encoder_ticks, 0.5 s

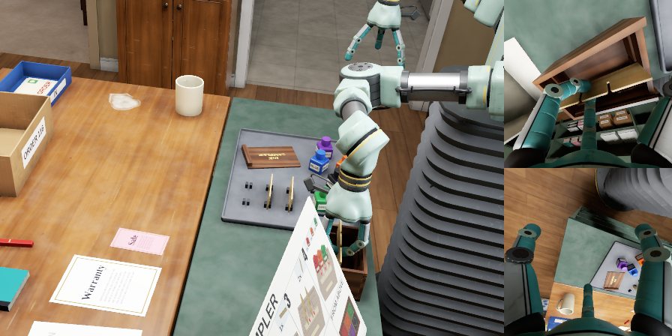R joints 99 43 -83 127 -117 119 135, 380 -174 1021, 0 0 -100, 0 100 0, 142, tips 0 -82 147, 71 41 147, -71 41 147. L joints 76 -11 87 113 -43 -107 31, 370 482 869, -2 12 -99, 13 -98 -12, 68, tips 0 112 126, 7 0 143, -7 0 143. Torso joints 346. Base. Camera 394 1377 1635, 15 -81 -56, -96 -25 10
3178,2541,1106,3495,719,3403,3582,142,0,-82,147,71,41,147,-71,41,147,2915,1922,3038,3336,1560,826,2397,68,0,112,126,7,0,143,-7,0,143,346,0,0,2048

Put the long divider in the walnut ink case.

3178,2541,1106,3495,719,3403,3582,142,0,-82,147,71,41,147,-71,41,147,2893,1921,3056,3327,1579,846,2395,65,0,111,127,-5,1,137,5,1,137,346,0,0,2048
